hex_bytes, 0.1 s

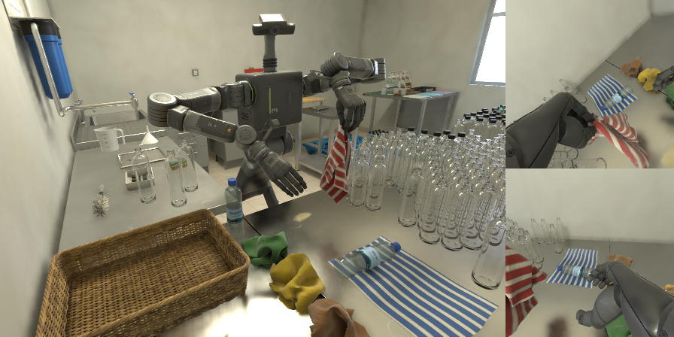R 128 382 794, 59 79 18, 35 -4 -94, 57, tips 15 11 124, 21 83 125, 3 83 125, -12 83 122, -27 86 110. L 303 231 886, 0 100 0, -37 0 93, 0, tips 14 -41 122, 20 -52 126, 3 -50 126, -13 -47 122, -28 -49 109. Base. Camera 604, -2 38 93, 100 4 0

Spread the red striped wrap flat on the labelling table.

80080080080080080067D800800800800800800800800800800800800800800800800800800800800800FFF800800800800800800800800800800800800800800800800800800
